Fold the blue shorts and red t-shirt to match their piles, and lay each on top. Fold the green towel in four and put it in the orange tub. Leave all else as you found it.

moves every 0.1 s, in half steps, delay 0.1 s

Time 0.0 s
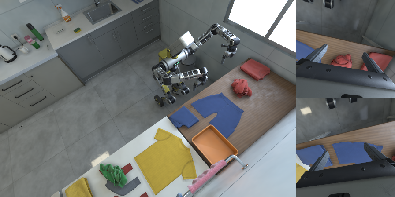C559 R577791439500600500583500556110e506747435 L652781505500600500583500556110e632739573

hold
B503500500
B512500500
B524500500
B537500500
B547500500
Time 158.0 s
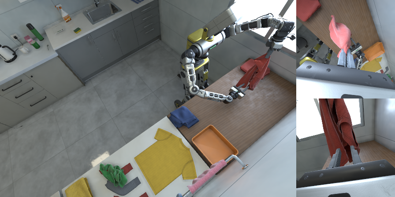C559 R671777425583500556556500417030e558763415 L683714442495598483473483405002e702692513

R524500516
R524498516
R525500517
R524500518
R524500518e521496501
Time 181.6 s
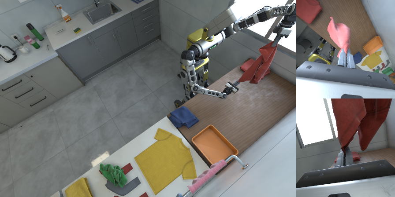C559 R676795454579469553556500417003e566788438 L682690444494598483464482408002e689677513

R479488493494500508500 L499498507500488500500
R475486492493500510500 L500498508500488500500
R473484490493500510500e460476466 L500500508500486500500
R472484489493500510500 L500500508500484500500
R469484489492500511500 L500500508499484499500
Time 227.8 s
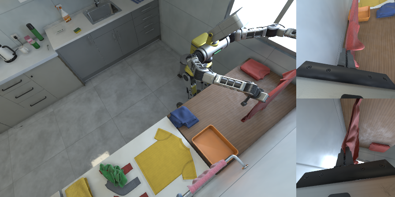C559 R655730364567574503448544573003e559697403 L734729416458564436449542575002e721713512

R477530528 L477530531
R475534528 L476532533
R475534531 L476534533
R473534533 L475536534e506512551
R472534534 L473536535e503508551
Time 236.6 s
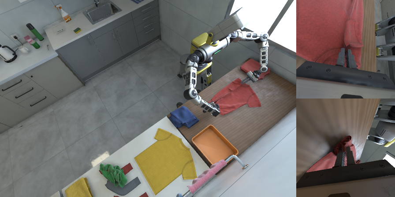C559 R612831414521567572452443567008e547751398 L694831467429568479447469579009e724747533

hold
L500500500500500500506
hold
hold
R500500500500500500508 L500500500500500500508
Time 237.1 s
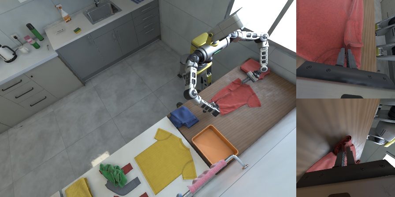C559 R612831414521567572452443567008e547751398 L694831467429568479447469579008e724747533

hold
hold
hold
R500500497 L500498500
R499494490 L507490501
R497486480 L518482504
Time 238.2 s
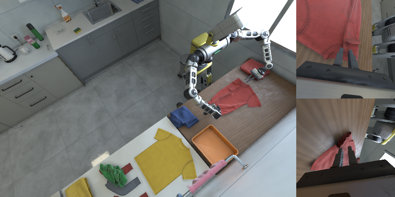C559 R611823405521567572452443567016e547748397 L702822468429568479447469579016e725744537

R504470496492498500500 L493472501500500494500
R507470501484498499500 L483476503501502487500
R510470504479496499500 L479478504501504482500
R513468504472496497500 L475478506501504476500
R516468504467496496500 L470480507503504472500
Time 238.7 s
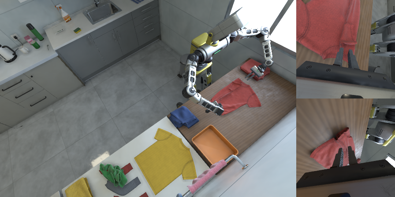C559 R612815404520574564450451572016e543741397 L700815469436574480445474579016e725739542

R516470504465494496500 L466480506501504470500
R517472503463494497500 L465480507503504469500e501474507
R517472503463494497500 L465480507503504469500
R516472501466494497500 L466482506501504470500
R516474501469496497500 L469486506501504473500
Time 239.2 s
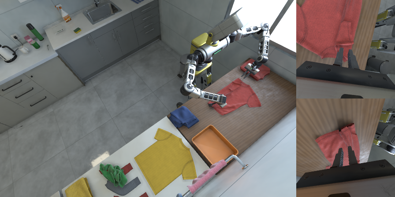C559 R617806405521591535444481581016e539731397 L690809471461591484443490581016e725732545

R516478501470496496500 L473488504503504475500
R511482503475496497500 L479488504503504480500
R507486501482496499500 L483490503500502486500
R506492500 L493496501500500492500
L499500501
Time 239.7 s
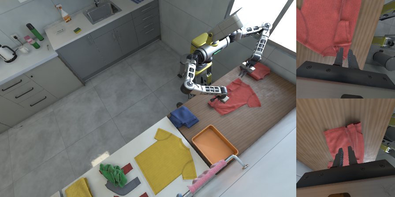C559 R620801406522596514441501581016e539725397 L684806472478597486444500583016e725729542

hold
R499500501500500500500
L500500500
R500500500
R500500500500500500503 L500500500500502500500
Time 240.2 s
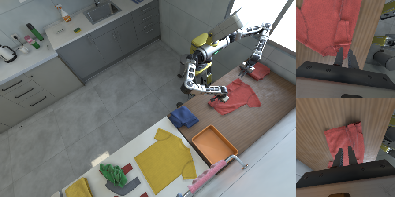C559 R620801406522597514441501581016e539725397 L684806472479597486444500583016e725729541

R499502501500500503500 L497500500500508500500
R497504503499500504504 L497500500500514497503
R499504504497502506500 L497500500500518494500
R499504504497502506505 L496498499500522494500
R497504506499500507500 L496498499500526494500
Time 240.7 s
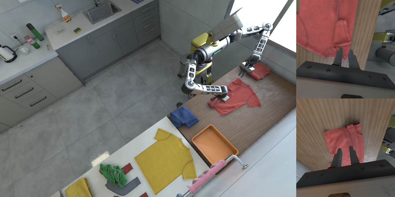C559 R620802406519597513442501581028e541725397 L683806472480597488454501589019e725729540

R496506507497500508506 L496498499500528494500
R497506506497502508500 L494500500500528494500e501492482
R496506507497502508505 L494500500499530493504
R496506507497500508500e517490497 L494498500499532493500
R496506507496500507506 L494498500500534492500
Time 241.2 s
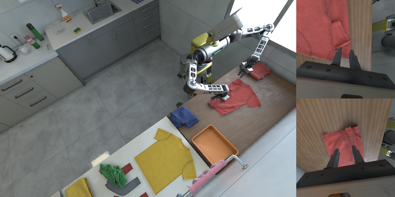C559 R618804408512599510443498582039e544724396 L682806472483598493479504598023e726727535

R497506506496502507500 L494500500500534492500
R496506507496500510505 L494500500500534492503
R496506507496500510500 L496498499501534493500
R497506506497502508505 L496498499501534493500
R497506506499502507500 L494498497499532493500
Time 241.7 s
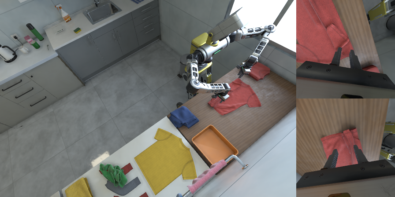C559 R618805410504600507443497582050e549722396 L681806472488599497508504600026e726726529

R497504506499500507503 L494498500499532493503e497488480
R497504506497500506500 L496500499499530493500
R497504506497500506500 L496500499500528494500
R499502504499500504500 L496498499500528494500
R499502504499500504500 L496498499500526494503
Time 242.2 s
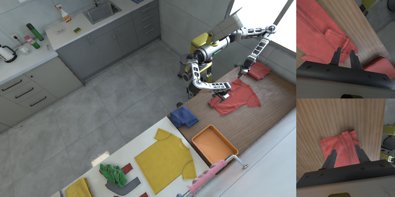C559 R617806411498600504444495583058e553722395 L679805472495600500539503592029e725724524

L496498499500522494500
R500502500500500500503 L497500500500518494500
R500500500 L499500499500516497500
L499500499500512497500
L499500499500506497500
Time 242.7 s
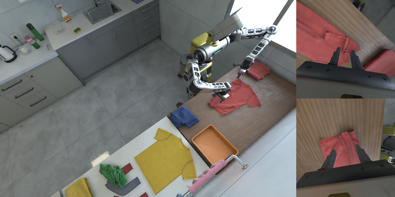C559 R617807412497600504444495583061e554722395 L679805471499600500556501583032e725723521

L499500501
hold
hold
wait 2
R500504500 L500504500
R500516500e503512500 L500516500e500512500
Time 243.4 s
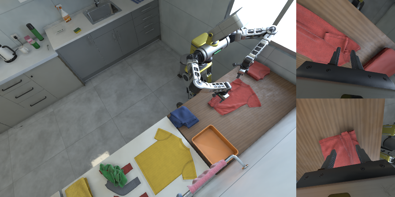C559 R617806412497600504444495583061e554722395 L678805472500600500557500582032e725723520

R500534500e503530500 L500532500e500528500
R500546500e503542500 L501546499e500542500
R500552500e503548500 L500554500e500548497
R500550500e501550499 L500552500e501548499
R500540500e500540500 L500538500e501540501
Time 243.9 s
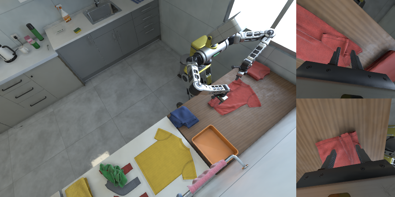C559 R617816412497600504444495583061e555730395 L678815471500600500557500582032e725731519

R501536499e500536500 L500536500e500536503
R500536500e500540500 L500536500e500538503
R500528500e497534500 L500528500e500534506
R500512500e499518501 L500512500
hold
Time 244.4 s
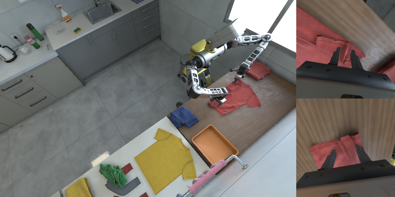C559 R617826411497600504444495583061e554741395 L678825471500600500557500582032e725742519

hold
hold
hold
R497508500 L500508500
R497514500 L500514500
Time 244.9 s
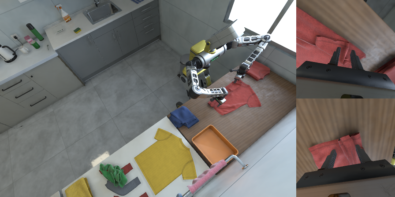C559 R617826411497600504444495583061e554741395 L678825471500600500557500582032e725743520

R497520500 L499518501
R497522500 L499520501
R496522501 L499522501
R496520501 L500520500
R497518500 L500516500
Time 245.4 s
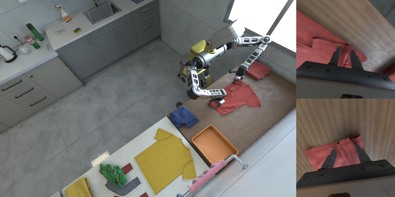C559 R616832412497600504444495583061e555744395 L678830472500600500557500582032e725745518

R497514500500502500497 L500514500
R499508501501502501509
R500502500
hold
hold
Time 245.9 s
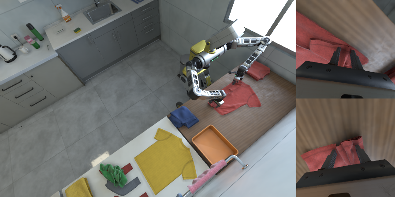C559 R615834412496600505445494583060e555745395 L678833472500600500557500582032e725747518

hold
hold
R500500500499498499500
R500502500
R500504500
R500506500
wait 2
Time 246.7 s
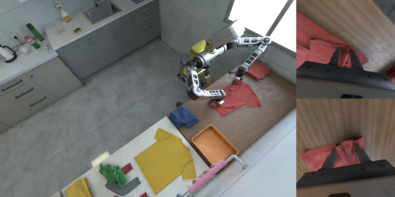C559 R615835412497600504444495583060e555746395 L678833472500600500557500582032e725747518

R499502501501500499506
R497504503
R496502504500500500508
R494502506
R496504507500500500505
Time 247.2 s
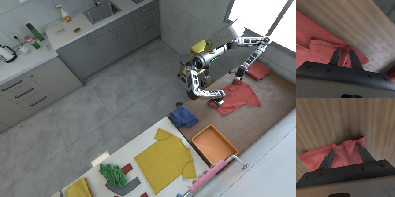C559 R615835412498600505444495583072e555746395 L678833472500600500557500582032e725747518

R496502507
R496504507500500500506
R494504506
R494504506500500500506
R496504507
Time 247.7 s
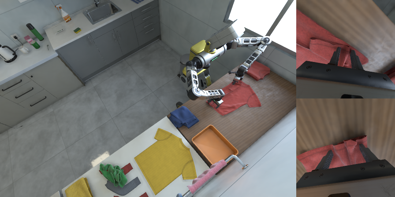C559 R614835414498600504444496583083e554746395 L678833472500600500557500582032e725747518

R496504507501500501506
R494504508
R494504506
hold
hold
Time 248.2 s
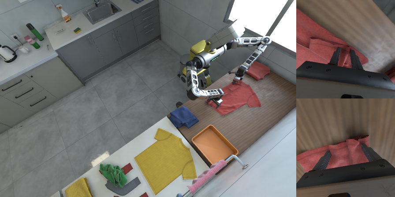C559 R613835415498600504444496583095e553746395 L678833472500600500557500582032e725747518

hold
L500500500501502501492
hold
L500500500500500500503
hold
L500500500500500500492
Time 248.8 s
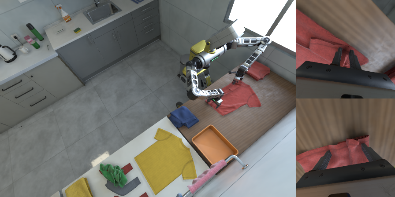C559 R613835415498600504444496583095e553746395 L678833472500600500558500581026e725747518

L500500500500500500490
L499500499500500500505
L499500499500500500505
L500500500500500500496
L500500500500500500490
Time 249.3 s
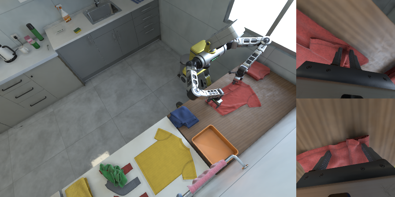C559 R613835415498600504444496583095e553746395 L678833472500600500558500581022e725747517

hold
L500500500500500500510
hold
hold
L501500499500500500490
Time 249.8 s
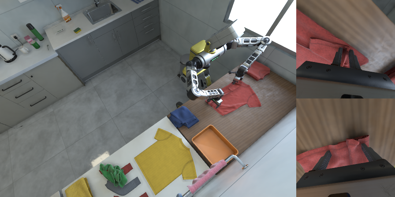C559 R613835415498600504444496583095e553746395 L678833472500600500558500581022e725747518

L501500499500500500490
L499500499500500500504
hold
hold
L500500500500500500493
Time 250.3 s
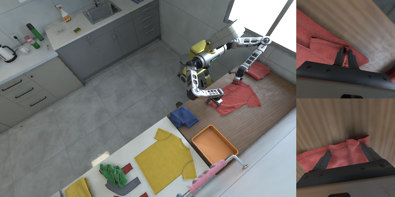C559 R613835415498600504444496583095e553746395 L678833472500600500558500581016e725747517

hold
hold
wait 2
L500500500500500500503
L500500500500500500497
L500500500500500500496
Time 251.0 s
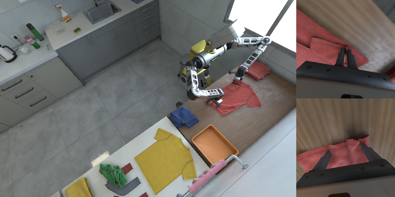C559 R613835415498600504444496583095e553746395 L678833472500600500558500581011e725747517

hold
L499500499500500500504
L499500499500500500495
hold
hold
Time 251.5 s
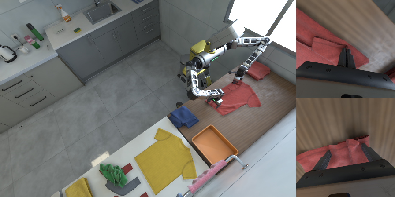C559 R613835415498600504444496583095e553746395 L678832471500600500558500581002e725747517

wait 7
R497494503499498501500 L503494497500494500500
R497482503 L504486496500488500500
R500474500497498500500 L506480494500482500500
R500470500496498499500 L506478494500480500500
R500470500496496499500 L506476494500478500500e499484504
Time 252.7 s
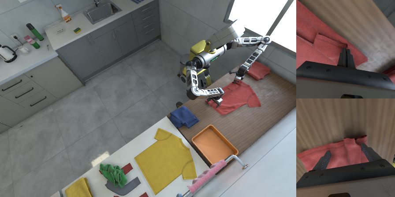C559 R613832415498600502443497582095e552744395 L679830471500600500551500586002e725746518

R500474500499496499500 L504476493500478500500
R503480500499494499500 L506478492500478500500
R503486500500492500497 L507482490500476500500
R503488497500488500500 L508484489503474500500
R503488494500484500500 L510486487503474500500
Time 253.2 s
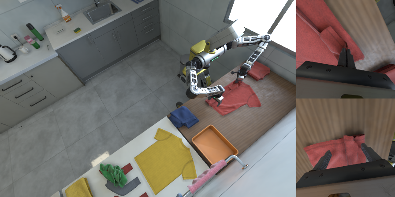C559 R613826415499600500439499579092e550741396 L680824469500600500532500595002e725743519

R504488493500482500500 L511486483504474501500
R506490494500480500496 L514488480506472503500
R506490492500476500500 L514488477508470503500
R507490490500472500496 L516490476510470504500
R507490490500470500500e504490501 L516492476510472504500
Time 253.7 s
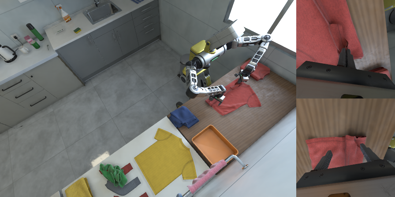C559 R614822414499600500426499567088e550740396 L683820464497600505507495600002e724742517

R508490489500470500496e506490500 L517492477511472506500e491492477
R508490489500468500500e504494501 L517494477513472504500e494494475
R508492489500466500496e503496500 L516496476511474503500e494500477
R510492487501464501500 L514500477511476503500e494504477
R510492487501464501496 L514502477511476503500e493506473
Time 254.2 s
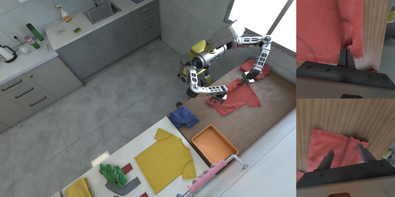C559 R616820411499600500409499542076e551738396 L688818457491599514481484597002e723741511

R510492484501464499500 L516508476514476503500e491510469
R508494486501464499496 L516510476514476503500e490510467
R508494486500464500500 L514512477514478503500
R510492487500462500496 L513514479516480501500
R511494486500462500500 L513514479516484501500
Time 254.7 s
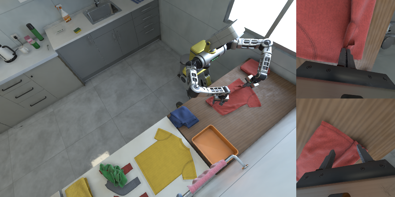C559 R619818407499600501401499512068e553738396 L691820452484596523463473589002e720743503

R511494486500464500496 L511514480514486503500
R510494487500466500500 L511516483513490504500
R508494489500468500496 L510520484514492506500
R507496487500468500500 L510524484514492506500
R507496487500470497500 L510524484513494504500
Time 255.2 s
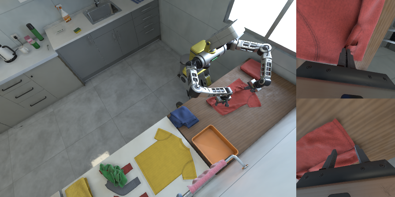C559 R622816403499600500403499476056e554738396 L695825446477591534453458578002e716749494

R507496490500474497500 L508522489510496504500
R507496490500476500495 L506518492508496503500
R506496492500478500500
R504496493500480500500
R504498493500484500500
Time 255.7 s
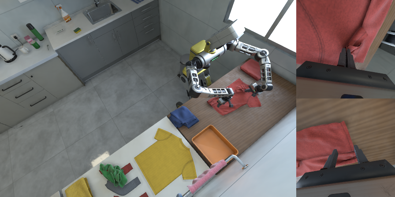C559 R624815401499600500412500452051e555739396 L697830443472587541451450572002e712755487

R504498496500488500500
hold
R500498500500498500500
R500500500
L500500500501500501500
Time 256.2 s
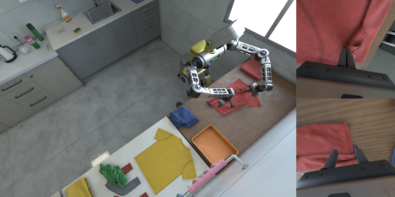C559 R624814400499600500417500444051e555739396 L697830443472587541451450572002e712755487

hold
hold
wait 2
R501500499500496500500 L497488506497500497500
R503500497500490500497 L494476514494500494500
R503500497500488500500 L493466521492500494500
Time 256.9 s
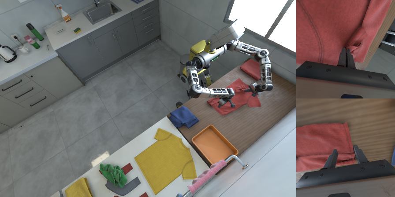C559 R624814399499600500417500444051e556739396 L696829443472587541451450572002e713754488

R503500497500488500500 L490462524492500494500e521458538
R504500496500486500500 L489460525490500493500
R504500496500486500500 L489462525492500494500
R504502496500486500500 L489470523493500496500
R504502496500484500500e507492501 L490480518
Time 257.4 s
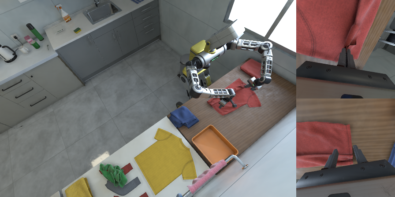C559 R625815398499600500425500434048e556739396 L694819450478592533449460576002e718744499

R506500494500482500500 L490494516499500499500
R506500494500482500497 L493504513
R506502494500480500497 L494512511
R506502494499480499500 L496518507
R506500494499480499500 L500522500501500501500
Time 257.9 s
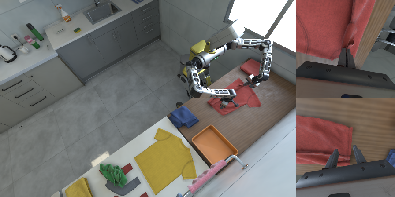C559 R626815397499600500436500423045e558739396 L691817454479593531448463577002e720742503

R504500493500478500500 L504526493504500501500
R506502492500478500500 L507530487507500504500
R507502493500478500500 L508532483510500507500
R506500494500478500500 L510532482510500507500
R506500494500478500497 L510528482508500506500
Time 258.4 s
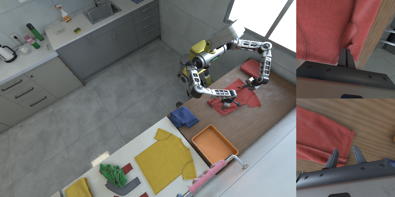C559 R628815395499600500455499411045e559740395 L692825452476590536450457575002e718748498

R506502494500478500500 L508522486507500504500
R507502493500478500500 L506514489506500503510
R506500492500478500500 L503508494503500503506
R504500493500476500500 L501502499501500501512
R506502494500476500500
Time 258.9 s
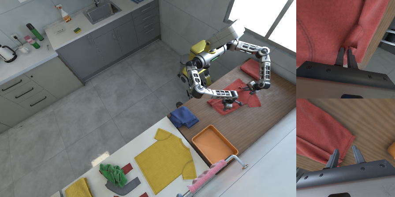C559 R630815393499600500474500403042e561741395 L694830449472587541452450572008e715753492

R508502494500478500497
R507500493500478500500
R506500494501478499500 L500498500
R506502494501478499500 L503492494499500499500
R504502493500478500500 L507486490
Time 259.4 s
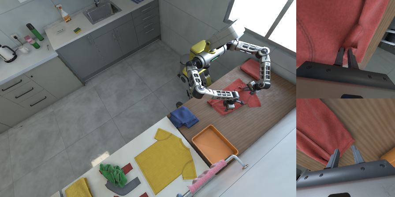C559 R631816392500600500496500400039e562742395 L694830449472587542452450572014e715753492

R504500493500478500500 L510478484496500499500
R506500494500478500497 L513470482494500497500
R506500494500480500500 L511468483494500494500e499474501
R507502493500482500500 L507472487493500493500e500474500
R506502494500482500500 L500476494490500493500
